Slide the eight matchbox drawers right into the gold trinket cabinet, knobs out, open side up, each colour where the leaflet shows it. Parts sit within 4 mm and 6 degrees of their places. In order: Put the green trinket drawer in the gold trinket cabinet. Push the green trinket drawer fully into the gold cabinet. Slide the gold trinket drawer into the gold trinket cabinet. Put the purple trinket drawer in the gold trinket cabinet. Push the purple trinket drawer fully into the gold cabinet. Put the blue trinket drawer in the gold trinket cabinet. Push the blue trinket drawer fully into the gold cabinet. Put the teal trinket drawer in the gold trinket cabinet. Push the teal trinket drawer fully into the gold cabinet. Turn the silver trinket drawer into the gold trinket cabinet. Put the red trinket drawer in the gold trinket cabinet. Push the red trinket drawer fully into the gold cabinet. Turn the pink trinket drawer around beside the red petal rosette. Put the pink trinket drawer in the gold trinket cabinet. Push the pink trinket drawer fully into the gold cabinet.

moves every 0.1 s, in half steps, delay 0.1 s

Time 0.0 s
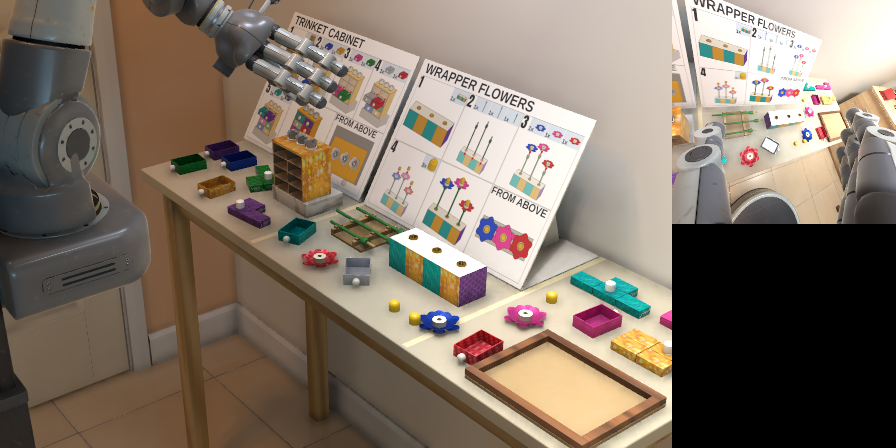C527 R488652658579561494527457414152t500408676i530590678m500590678r470590678e425542591

hold
B500500503
B502500512
B504500525
R498500502 B505500537
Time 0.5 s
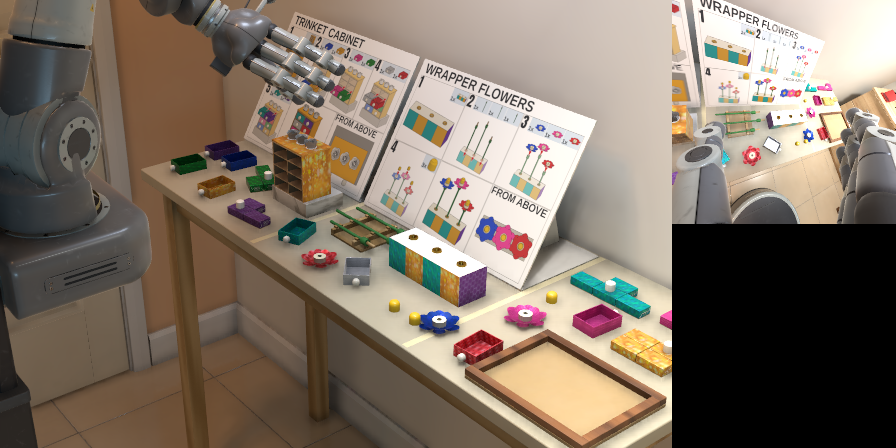C527 R485652662579561497530457415152t500408676i530590678m500590678r470590678e424541592

B507500547
B508500556
B509501565
R498500500 B510501571
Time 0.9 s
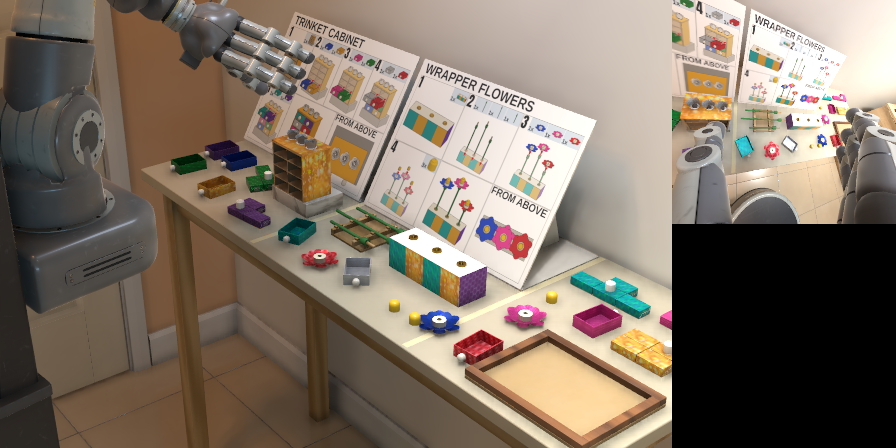C527 R463652680578561513546457422152t500408676i530590678m500590678r470590678e418542599

B511501574
B511501575
B512501576
B511501574
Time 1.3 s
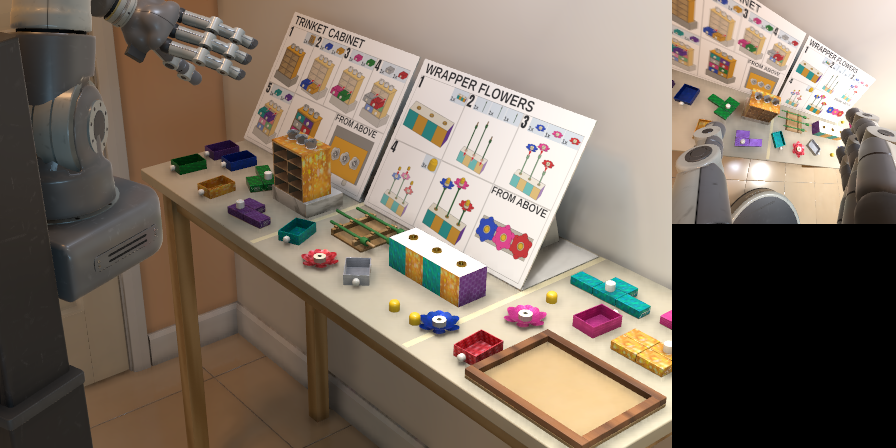C527 R438652694574561528561457433152t500408676i530590678m500590678r470590678e409542606

B510501570
B509501563
B508500556
B507500547
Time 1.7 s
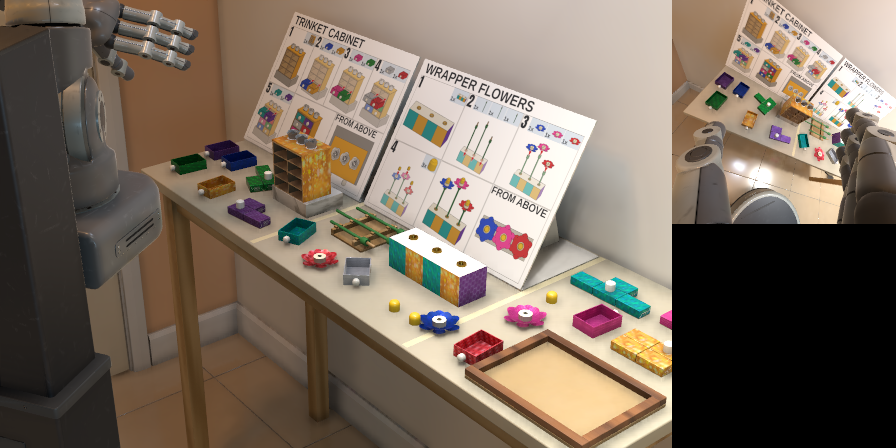C527 R409652702566561543573457447152t500408676i530590678m500590678r470590678e399542610

R502500500 B506500537
B504500525
R504500499 B501500512
R504500499
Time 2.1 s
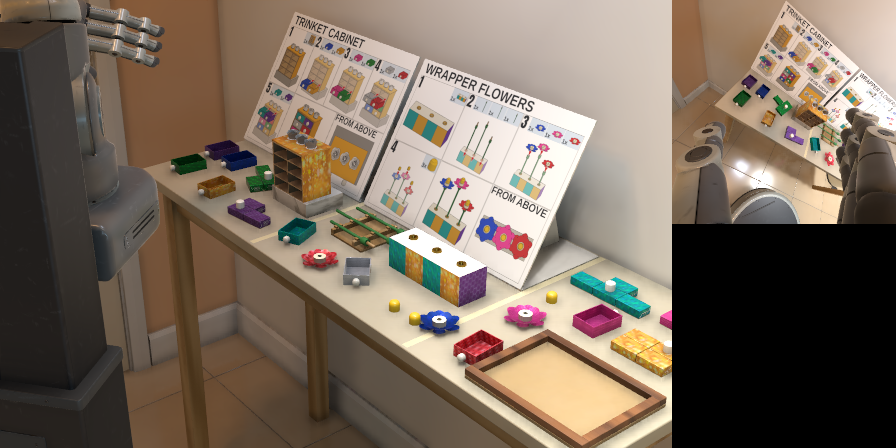C527 R400652704564561547577457452152t500408676i530590678m500590678r470590678e396542612

hold
hold
hold
hold
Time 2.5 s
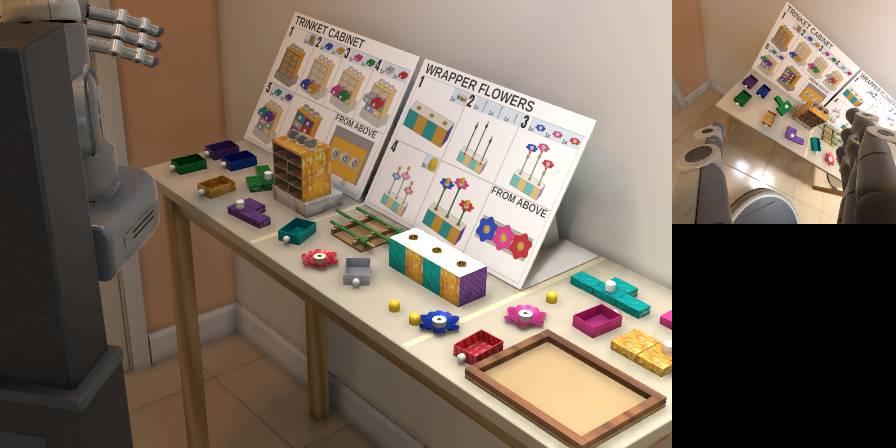C527 R400652704564561547577457452152t500408676i530590678m500590678r470590678e396542611

hold
Ri500507497r500507497
Ri500517491r500517491
Ri500523487r500523487
Ri500522486r500522486
Ri500516489r500516489
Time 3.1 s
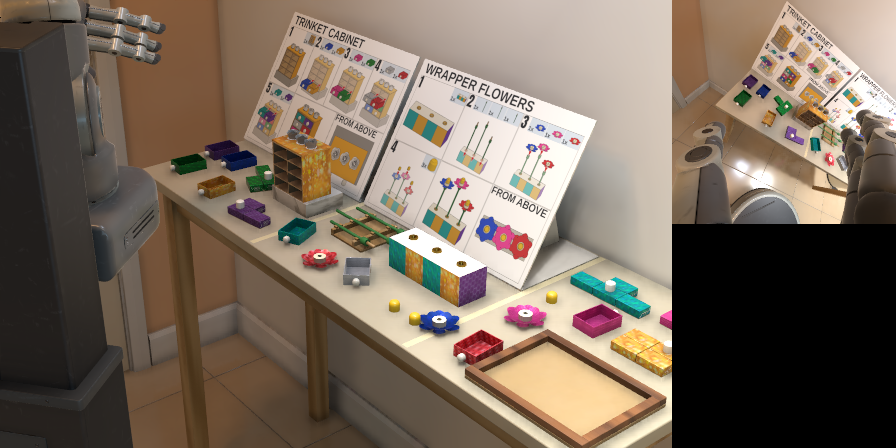C527 R400652704564561547577457452152t500407676i530609668m500590678r470609668e396542611

Ri500511492r500511492
Ri500507494r500507494
hold
R502502500500498500500t500505500m500495500
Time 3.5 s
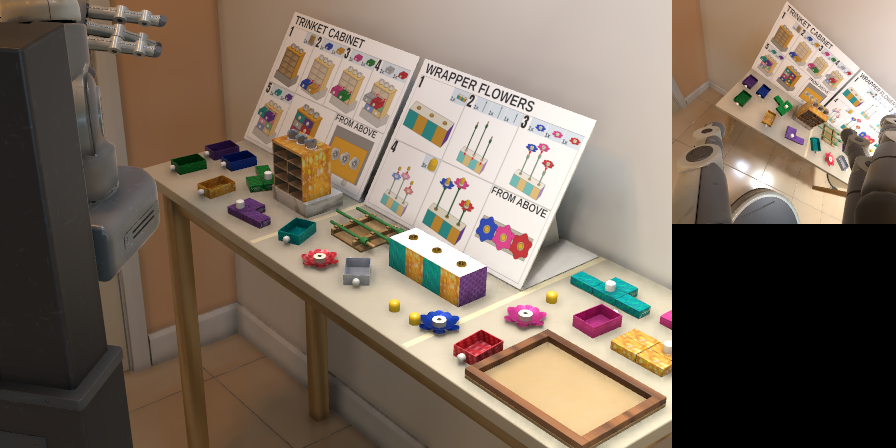C527 R400652704564561547577457452152t500407676i530623658m500590678r470623658e396542611

R505508503500490498500t500512500m500488500
R512514508499478494500t500511500m500489500
R519524515496464491500t500510499m500490499
R524534518494452489500t500508499m500490499
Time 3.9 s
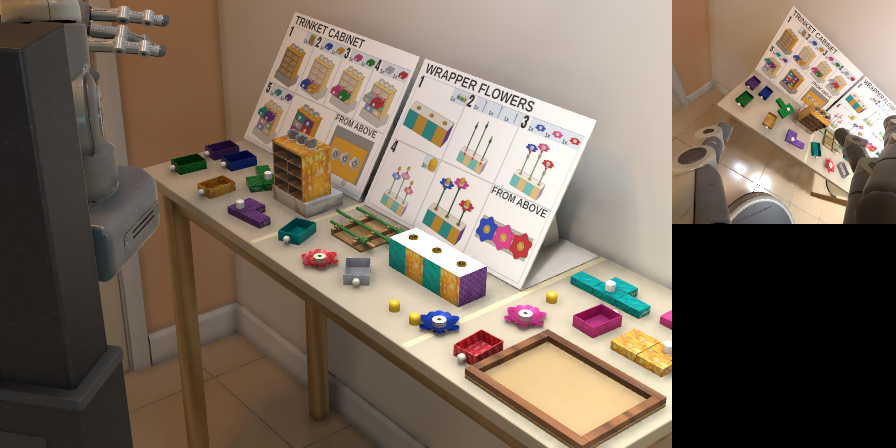C527 R402655706558559556581453465133t500420676i530624657m500577678r470624657e397541611

R526536520493448485500t500507500m500489500
R524536518491446483500t500507500m500488500
R522536519486444480500t500507500m500488500
R524536520486442476500t500507500m500488500
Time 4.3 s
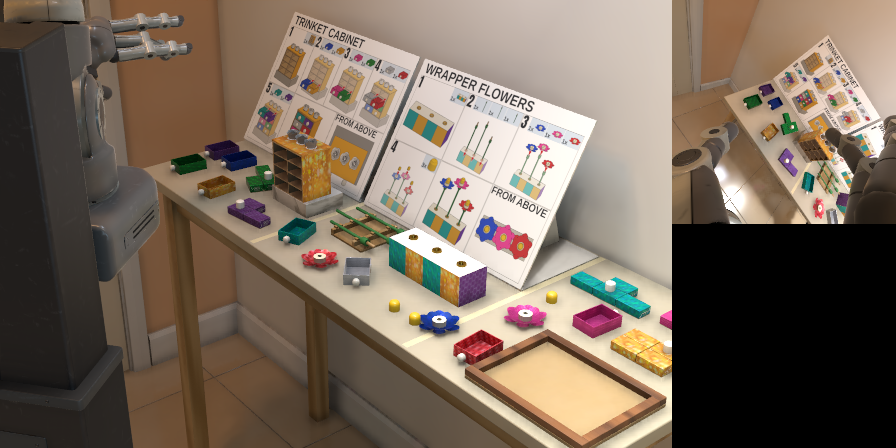C527 R407663711540558571580441503110t500428676i530624657m500562678r470624657e402541612

R526536522483442473500t500508499m500488500
R526536520478442469500t500508499m500488500
R524534522476444468500t500509500m500488500
R524532522474444468500t500509500m500488500
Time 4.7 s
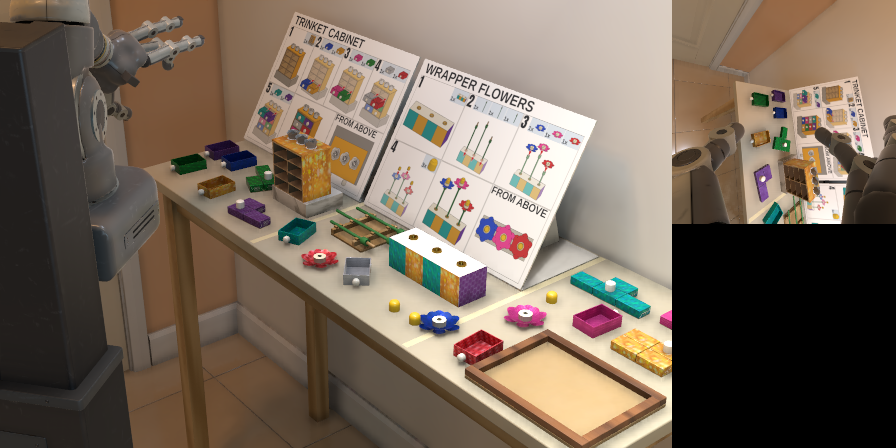C527 R412670715524561575559429539090t500436676i530624657m500549678r470624657e409543616

R524532522472446466500t500510500m500488500
R522530522471450464500t500510500m500488500
R520528523471452464500t500510500m500488500
R518528521470458467500t500512500m500488500
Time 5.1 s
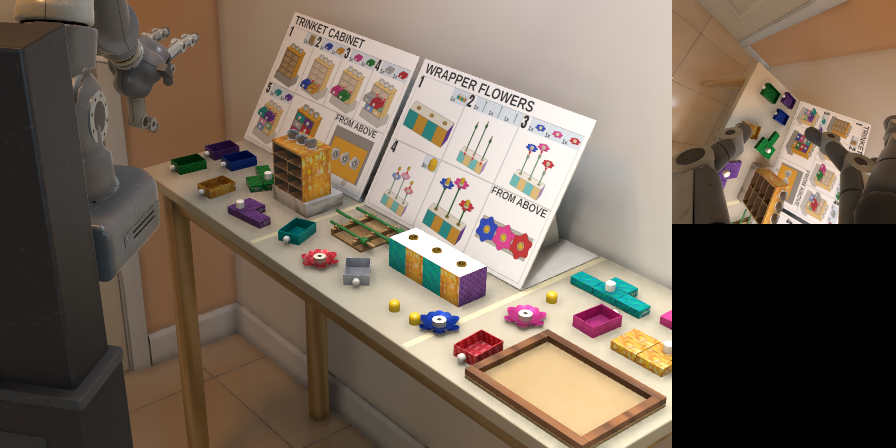C527 R417679721513573567511432572062t500448676i530624657m500533678r470624657e410545620

R516524520472464468500t500512500m500488500
R511518516475470474500t500512500m500488500
R508516513478478478500t500512500m500495500
R508514513482480479500t500512500m500495500
